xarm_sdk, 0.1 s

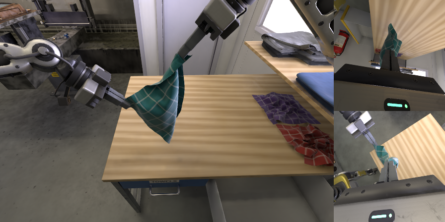R 457 -42 1217, 18 55 -81, 95 -31 0, 2. L 433 124 1068, 6 -68 -73, 100 9 0, 2. Base. Head 0 46. Camera 121 0 1355, 70 0 -72, 0 -100 0
right.set_servo_cartesian([456.6, -42.2, 1216.6, -180.0, -35.6, 71.9])
right.set_gripper_position(14)
left.set_servo_cartesian([432.7, 124.0, 1067.5, 179.8, 43.0, 94.9])
left.set_gripper_position(14)
base.move(0.0, 0.0, 0.0)
head.move(-0.1, 45.7)

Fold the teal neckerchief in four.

right.set_servo_cartesian([444.6, -33.7, 1205.9, -179.8, -32.9, 70.3])
right.set_gripper_position(0)
left.set_servo_cartesian([422.9, 147.9, 1078.5, 179.7, 36.0, 94.3])
left.set_gripper_position(20)
